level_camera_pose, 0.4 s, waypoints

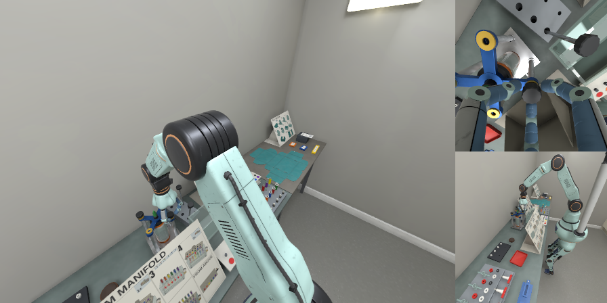R -254 591 420, 0 100 0, 90 0 -44, 33, tips 0 -25 146, 21 13 147, -21 12 147. Base. Camera 804, 0 53 85, 100 0 0
R436648355500600500590500456033t500500500i500500500m500500500 B500500500

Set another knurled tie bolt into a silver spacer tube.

R436647355500600500590500456039t500497500i503502500m496502500
